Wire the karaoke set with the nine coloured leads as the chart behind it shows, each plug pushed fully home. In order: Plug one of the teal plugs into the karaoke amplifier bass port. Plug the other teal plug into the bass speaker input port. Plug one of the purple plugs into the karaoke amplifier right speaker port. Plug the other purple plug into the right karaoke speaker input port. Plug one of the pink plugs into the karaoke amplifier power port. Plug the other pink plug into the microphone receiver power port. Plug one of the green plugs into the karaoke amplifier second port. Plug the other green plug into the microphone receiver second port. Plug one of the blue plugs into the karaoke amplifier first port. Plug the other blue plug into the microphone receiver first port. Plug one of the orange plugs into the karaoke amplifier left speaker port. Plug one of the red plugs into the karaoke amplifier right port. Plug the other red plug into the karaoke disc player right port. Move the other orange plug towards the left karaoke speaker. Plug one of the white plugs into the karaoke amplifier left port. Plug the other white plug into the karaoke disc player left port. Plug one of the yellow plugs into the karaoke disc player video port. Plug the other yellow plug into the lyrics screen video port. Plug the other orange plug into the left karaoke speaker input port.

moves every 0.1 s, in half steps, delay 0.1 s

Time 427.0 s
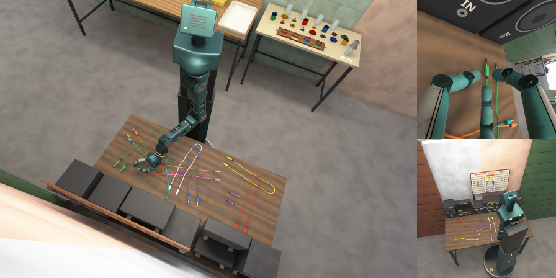C562 R427826373413546481459456580023t500480653i517510653m483510653e517782443

R463510566501536494500
R467510565501536492500
R471512567501536492500
R477514566501534492500
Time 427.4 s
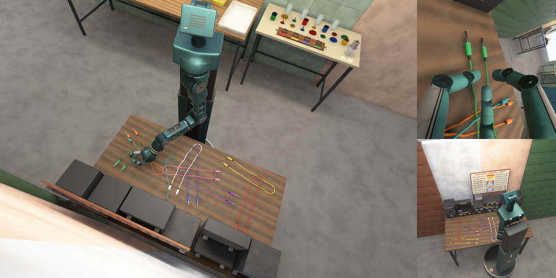C562 R419828388414551504479457588023t500480653i517510653m483510653e517782441

R482516557499530494500
R487516548499526494500
R491518536499520496500
R495518523500512498500
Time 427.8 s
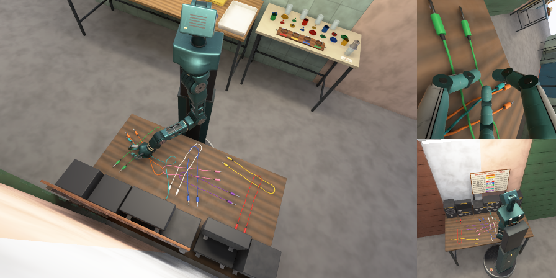C562 R415832400419555521496459591023t500480653i517510653m483510653e516782439

R497512510500506498500
hold
hold
R502500500
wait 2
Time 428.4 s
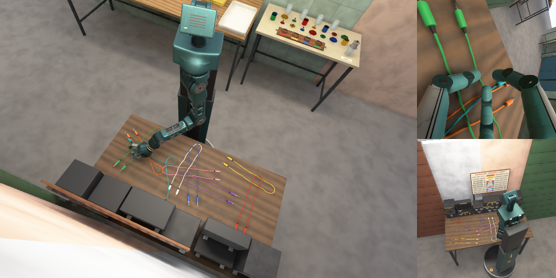C562 R415834402421556524499459591023t500480653i517510653m483510653e515783439

R503482504499500496500t500501500
R501464510497500490500
R481460523495500482500
R461462536492500475500
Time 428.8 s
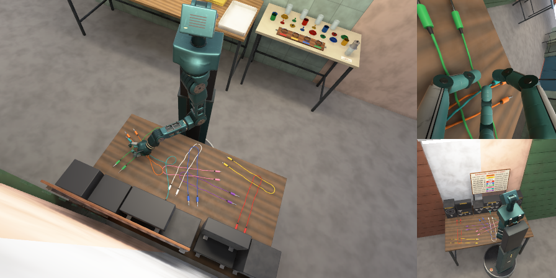C562 R414828405425562523496461592023t500481653i517510653m483510653e515783437

R451468538492500475500
R454478533493500479500
R465486525495500482500
R477490520496502488500
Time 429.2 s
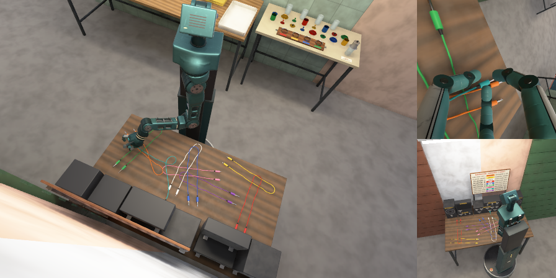C562 R406824411435574519490467594023t500481653i517510653m483510653e506783433

R488494512499502494500
hold
hold
hold
R508504501501506504500t500499500
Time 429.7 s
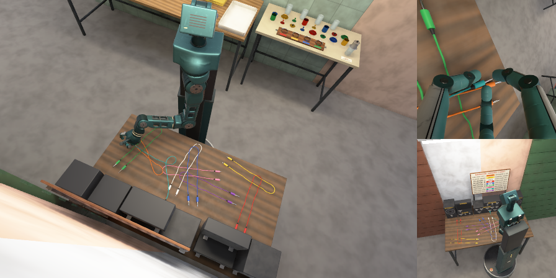C562 R403823413439577519489468594023t500481653i517510653m483510653e501783432

R516508502503514510500
R527518504506522513500
R535526505509526517500
R537532505509528519500
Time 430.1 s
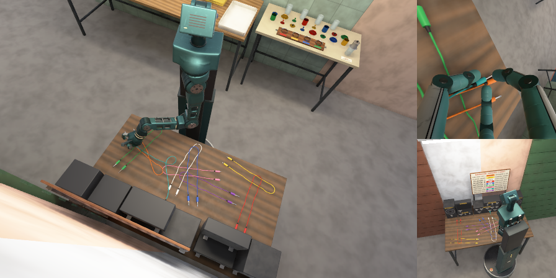C562 R406825414437572527500465594023t500480653i517510653m483510653e506783433

R535532505511528519500
R529528504511524517500
R525524502508520513500
R521520503505516509500
